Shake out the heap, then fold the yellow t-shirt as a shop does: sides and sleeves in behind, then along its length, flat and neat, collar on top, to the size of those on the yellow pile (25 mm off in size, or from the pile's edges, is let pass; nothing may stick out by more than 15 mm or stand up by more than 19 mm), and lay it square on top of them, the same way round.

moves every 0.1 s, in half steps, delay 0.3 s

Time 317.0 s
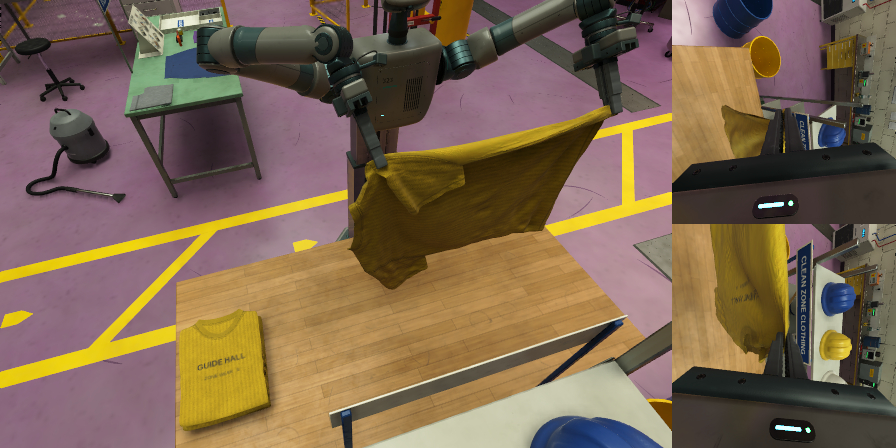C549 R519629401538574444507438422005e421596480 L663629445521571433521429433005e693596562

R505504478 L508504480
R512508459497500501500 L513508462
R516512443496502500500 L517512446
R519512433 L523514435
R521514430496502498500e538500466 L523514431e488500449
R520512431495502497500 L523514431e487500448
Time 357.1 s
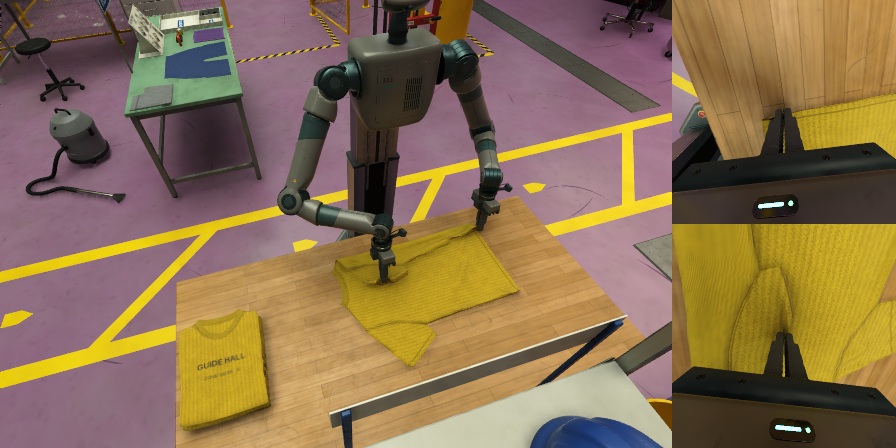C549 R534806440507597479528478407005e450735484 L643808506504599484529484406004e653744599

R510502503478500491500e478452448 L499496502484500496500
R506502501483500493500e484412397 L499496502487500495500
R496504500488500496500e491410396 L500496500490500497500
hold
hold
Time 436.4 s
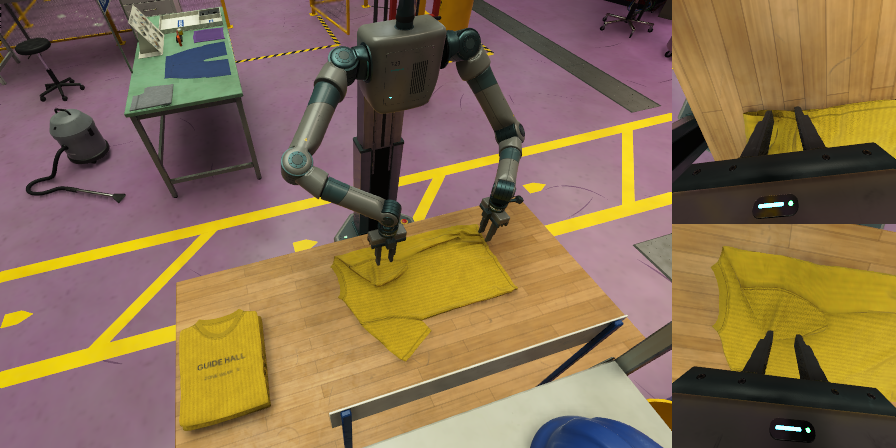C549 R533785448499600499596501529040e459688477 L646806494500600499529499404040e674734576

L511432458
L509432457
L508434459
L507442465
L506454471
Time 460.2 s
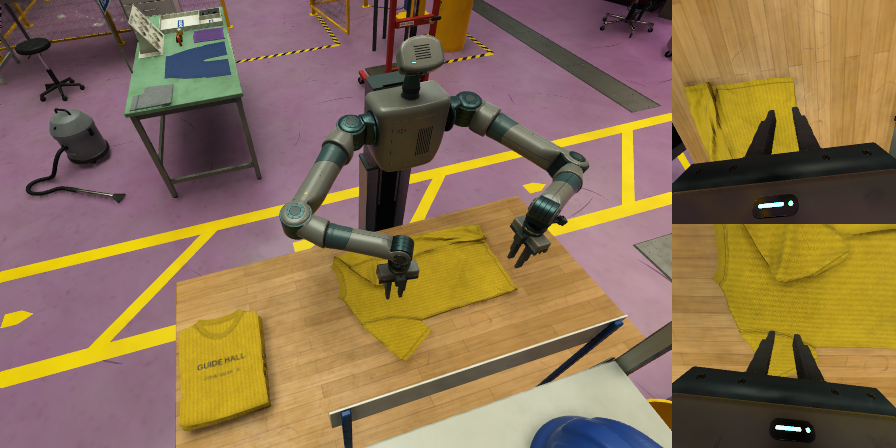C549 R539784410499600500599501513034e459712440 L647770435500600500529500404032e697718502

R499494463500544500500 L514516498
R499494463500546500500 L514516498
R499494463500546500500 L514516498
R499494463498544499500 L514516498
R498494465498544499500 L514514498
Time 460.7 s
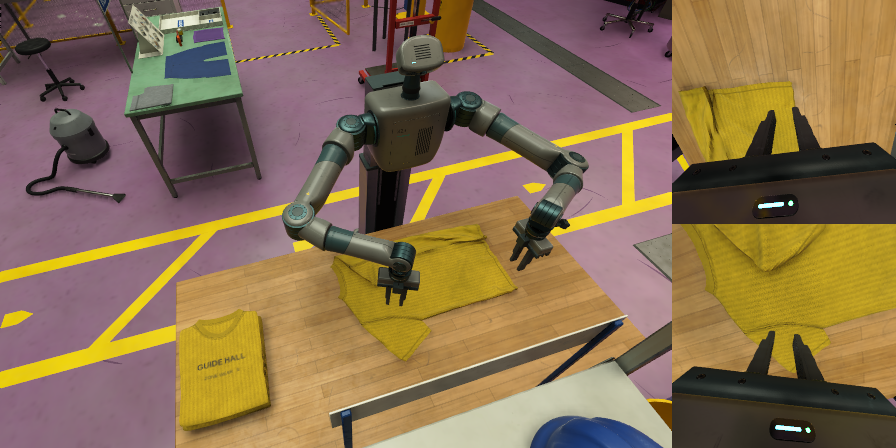C549 R538784403500600500599500483034e462712439 L650774434500600500529500404032e698719503

R498494465498544499500 L514514498
R498494465500544500500 L514514498
R499494463500544500500 L514516498
R499494463500544500500 L516516499
R499494463497544501500 L516516499
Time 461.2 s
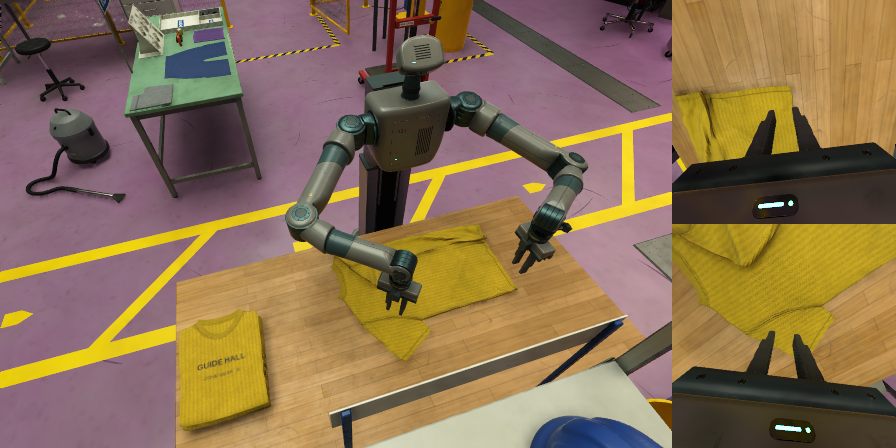C549 R538783396500600500590500457034e464713438 L652777434500600501529501404032e699721504

R498494465497544501500 L516516499
R498494465498544499500 L514516498
R498494465500544500500 L514516498
R499494463500544500500 L514516498
R501494464500544500500 L514514498
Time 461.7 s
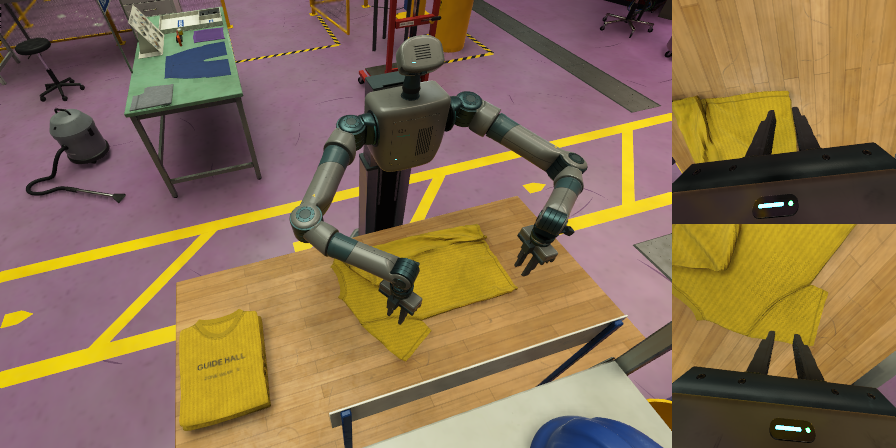C549 R538782388500600500572500430034e468712437 L656781433500600500529500404032e699722505

R499494463498546499500 L514514498
R498494465498544499500 L514514498
R498494470498538499500 L512512499498498499500
R499496477500530500500 L509510500
R500496487
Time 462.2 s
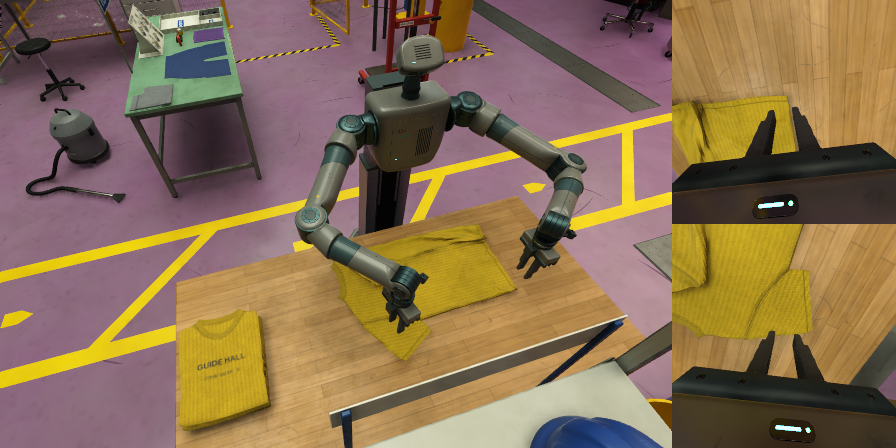C549 R538782381500600501548501412034e472712435 L659784432500600501529500404032e700724506

R501496494499510502500
hold
R499498502
hold
hold
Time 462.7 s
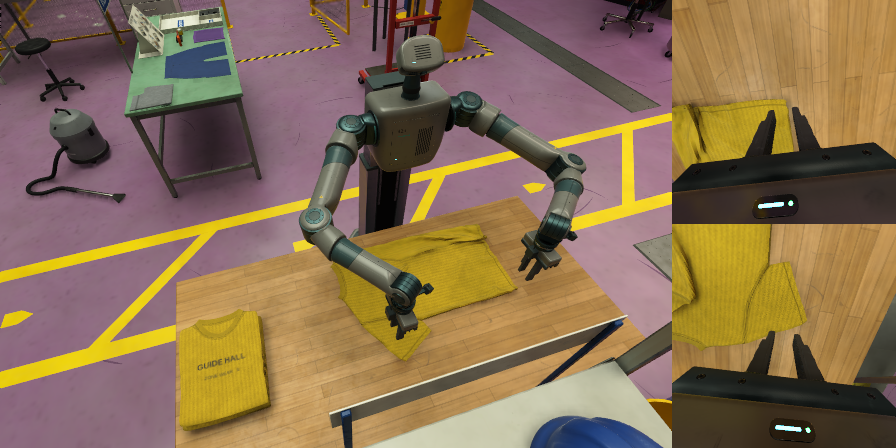C549 R538781376500600501530501405034e475712434 L660786432501600500530500404032e700724507

hold
R504506497501500498492 L499504502502500501497
R506516492503500499500 L497512501
R514530482 L497522501505500503500
R518542478504500502500 L496530500505500503500
R521548473505500503500 L496536500507500504500
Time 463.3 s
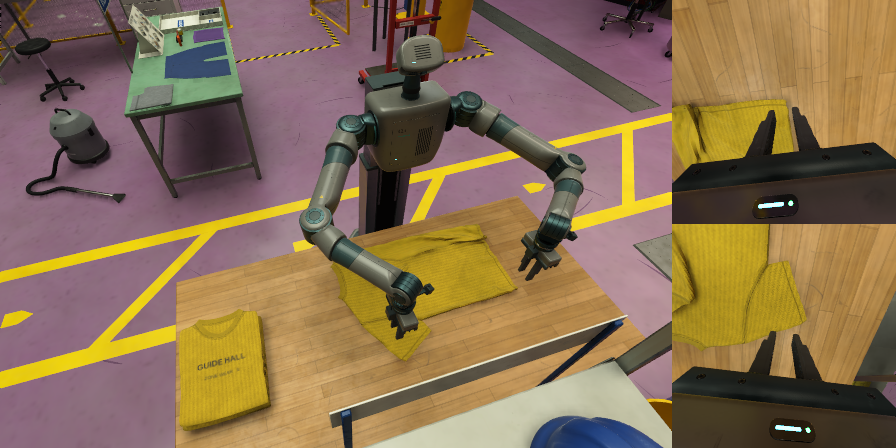C549 R538781376500600500529500404026e476712434 L660786432500600500530500404028e700724507

R524552472505500503500 L496538500505500503500
R522552471506500501500 L496538500505500503500
R522552471506500501500 L496538500506500501500
R522552471506500501500 L496540500508500502500
R521554473 L496542500
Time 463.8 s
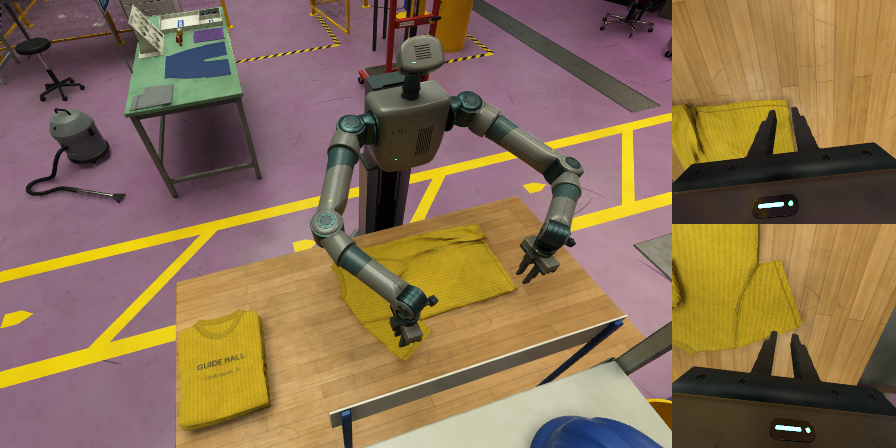C549 R541789371499600504529504404026e485716433 L660792431498600504530504405029e698727506

R516558481504500502500 L497548501504500502500
R510560489 L497554501
R506554497 L496552503
R502544501 L498544504
R501526503 L499526502
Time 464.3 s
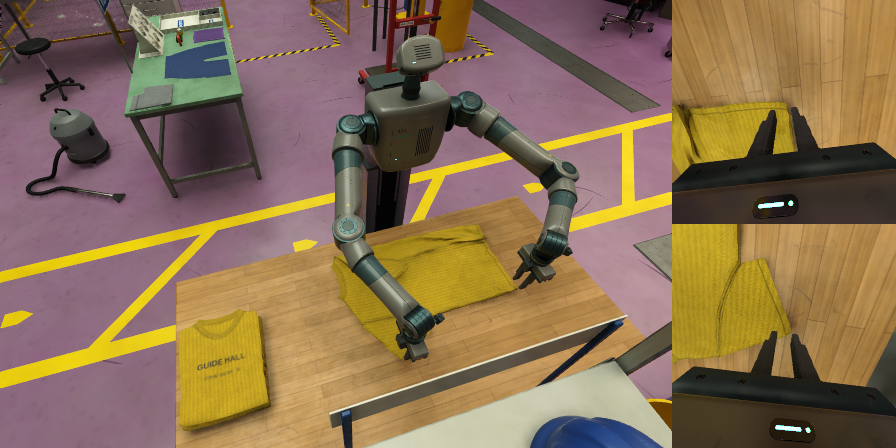C549 R546800365498600508529509405026e502720432 L659800431497600508529509405029e695731504

L499512502
hold
hold
hold
hold
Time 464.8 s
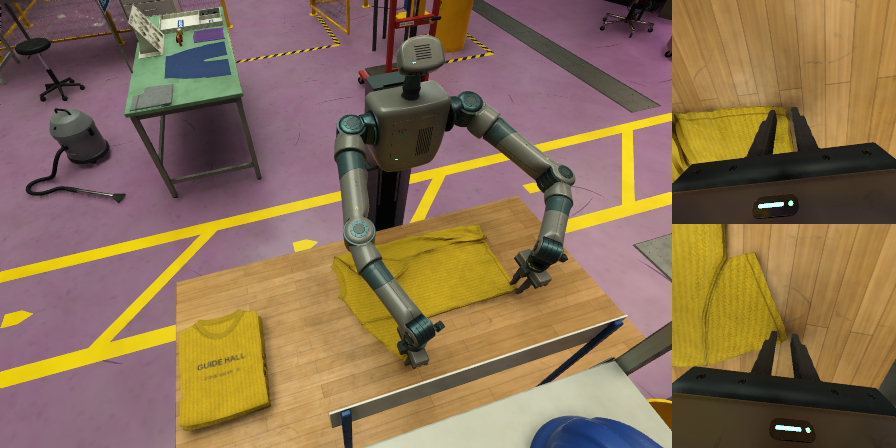C549 R546808364498600509529509405026e508724433 L659808431497600508529509405029e694735504

hold
hold
R499496506
hold
hold
R497498505
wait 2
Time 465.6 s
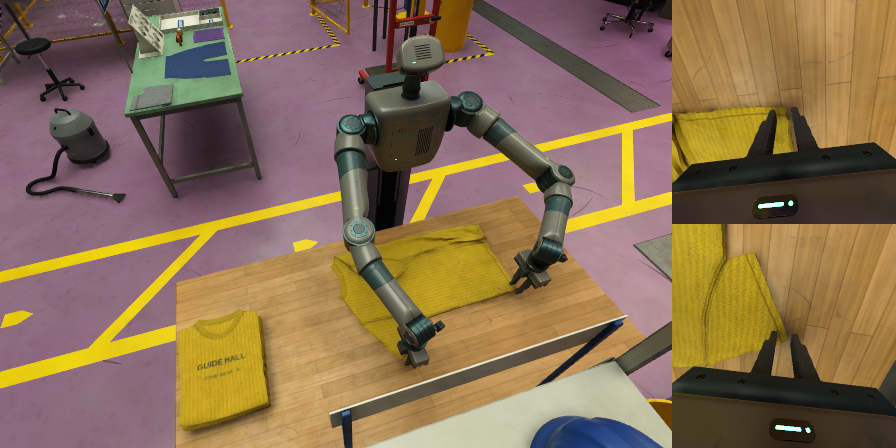C549 R547808364498600509529509405026e508724433 L659809431497600508529509405029e694735504

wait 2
R498500504
R498504504
R500506504
R499508506
R499508506
R497508505
R498508504
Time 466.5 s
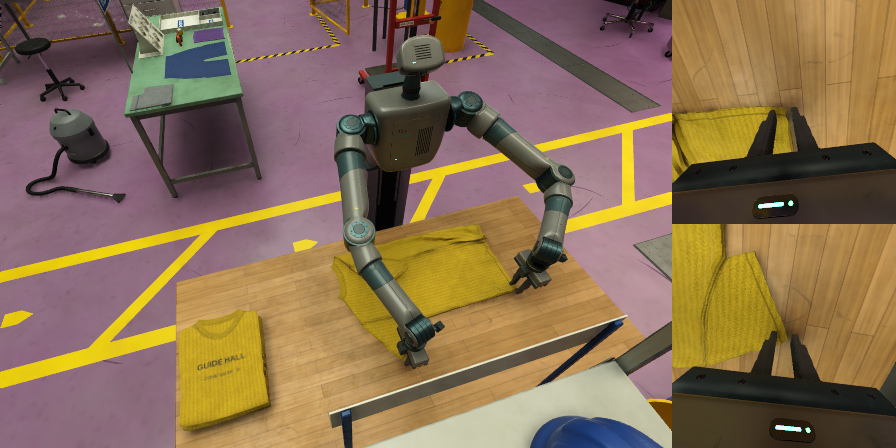C549 R546809364498600509529509405026e508725433 L659809431497600508529509405029e694735504

R498508504
R500508504
R498508504497500501500
R498508504
R497508505
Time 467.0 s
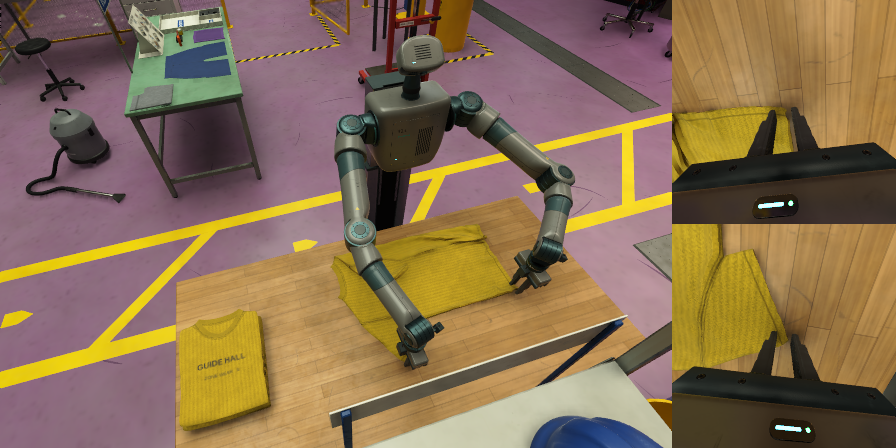C549 R546811364498600509529509405026e509726433 L659809431497600508529509405029e694735504

R498498504500500500500
hold
hold
hold
hold
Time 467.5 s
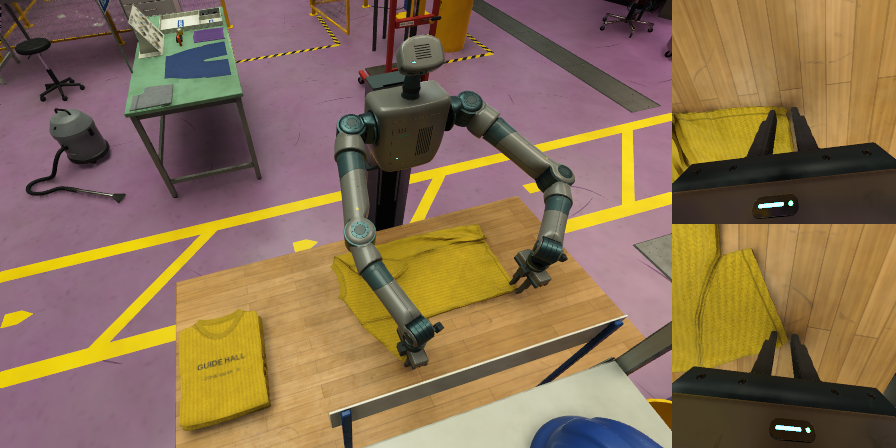C549 R546812364498600507529508405026e509726433 L659808431497600508529509405029e694735504

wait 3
L499500502
L499504502
L499506502
L499508502
L499508502
L499510502
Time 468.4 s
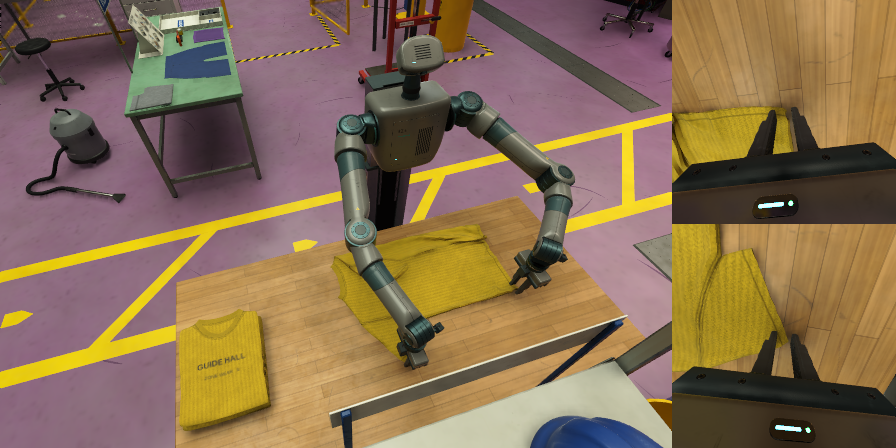C549 R546812364498600508529508405026e509726433 L659809431497600508529509405029e694735504

L499510502
R497498505 L499510502
L499508502
L499508502
L499508502
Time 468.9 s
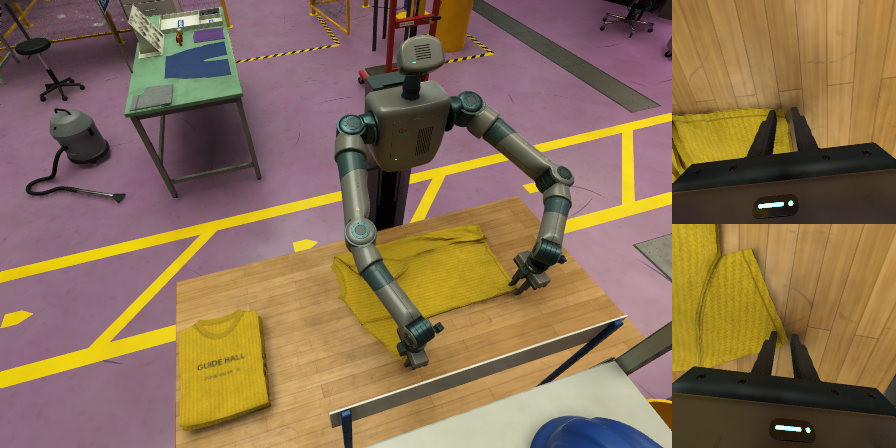C549 R546812364498600508529508405026e509726433 L659811431497600508529509405029e693736504

L498510504
L499498502
hold
hold
hold
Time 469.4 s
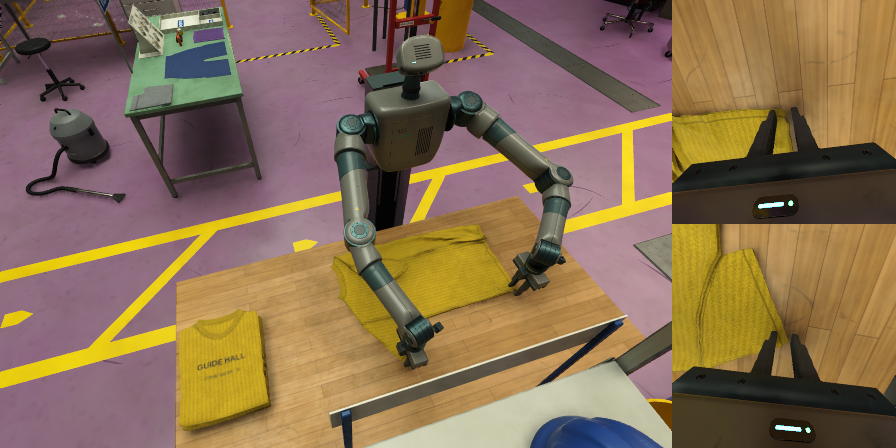C549 R546812365498600508529508405026e509726433 L659812431497600508529509405028e693736504

hold
hold
R499498506500500500497 L497498505500500500497
R498498508 L496498507
R497498510500500500497 L494498511500500500497
R496498512 L496498512
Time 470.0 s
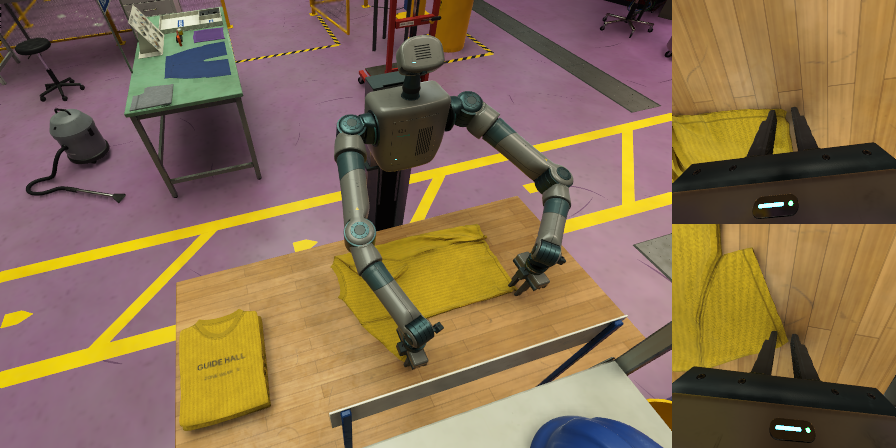C549 R546812365498600508529508405026e509726433 L659812431497600508529509405028e693736504

R494498511500500500497 L496498512500500500497
R494498511 L497498510
R494498511500500500497 L495498509500500500497
R496496512 L495498509
R496496512500500500497 L495498509500500500497
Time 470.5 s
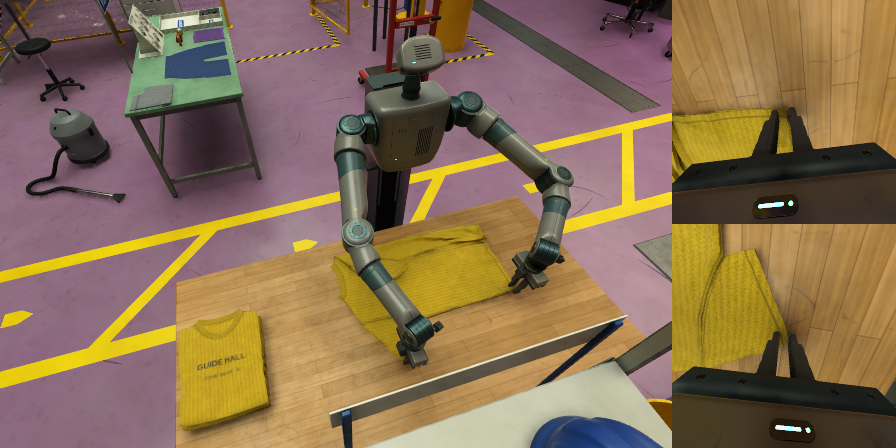C549 R546812366497600508529509405017e507726433 L658812432497600508529509405019e694737505

hold
R498498508500500500497 L499498506500500500497
hold
R498498504498500499497 L499498502500500500497
R498498504 L499498502
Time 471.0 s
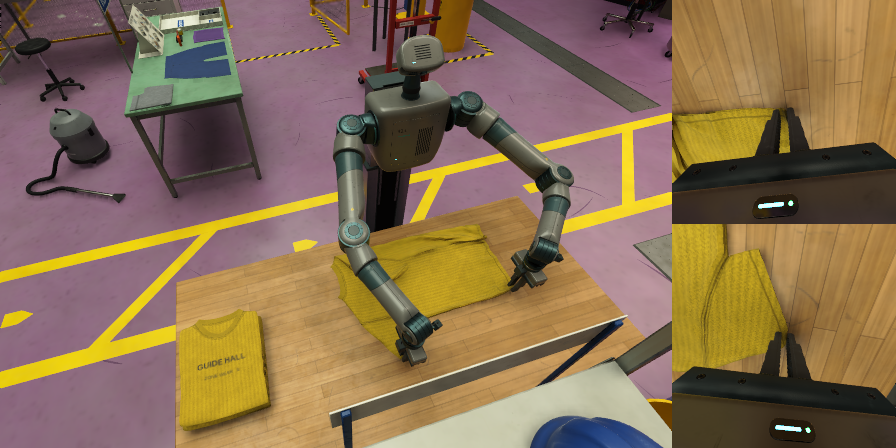C549 R546812367497600508529509405011e504726433 L658812434497600508529509405014e694737506

L499498502498500499497
hold
hold
R498498504500500500507
hold
